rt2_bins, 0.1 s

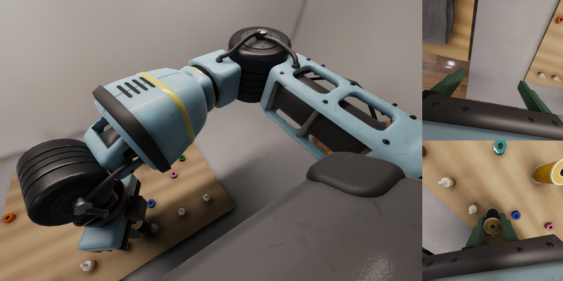R 356 59 48, 0 0 -100, 90 -44 0, 30. L 352 507 181, 0 0 -100, 0 -100 0, 110. Base. Head -30 50. Camera 207 -38 419, 56 -32 -77, -50 -87 0

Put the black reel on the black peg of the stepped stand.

0 128 128 135 128 128 128 254 128 128 128 128 128 128 0 128 128 128 128 128
